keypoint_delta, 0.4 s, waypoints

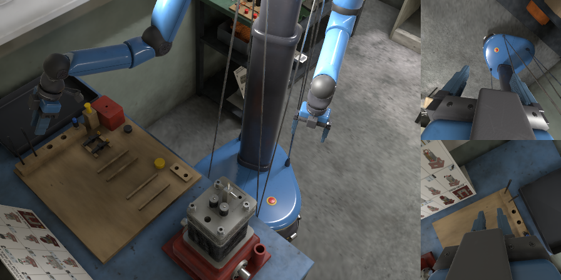R -505 1009 857, -43 87 -25, -53 -2 85, 28. L 364 1148 961, 0 100 0, -93 0 36, 94. Base. Camera 2040, 2 78 63, 100 -2 0

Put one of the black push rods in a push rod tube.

R428527554478488494485490498 L500500500500500500500500500 B500500500
